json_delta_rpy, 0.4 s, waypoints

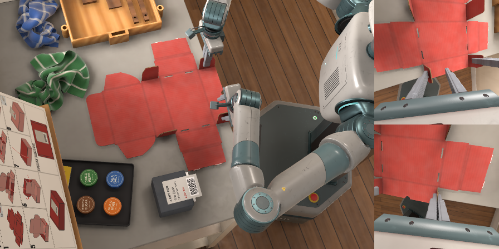R 531 -77 40, -5 13 -99, 38 -91 -14, 2. L 455 113 70, 13 -32 -94, 36 -87 35, 56. Base. Camera 672 849 1616, -6 -39 -92, -99 -11 11

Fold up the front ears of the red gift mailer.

{"right": {"position": {"x": -0.2, "y": 0.2, "z": -0.7}, "rotation": {"roll": 0.1, "pitch": 0.1, "yaw": 0.1}, "grip": 0.00}, "left": {"position": {"x": 11.2, "y": -26.9, "z": -25.9}, "rotation": {"roll": -4.4, "pitch": -1.6, "yaw": 0.1}, "grip": 0.29}, "base": {"forward": 0.0, "left": -0.1, "turn_left": 0.0}}
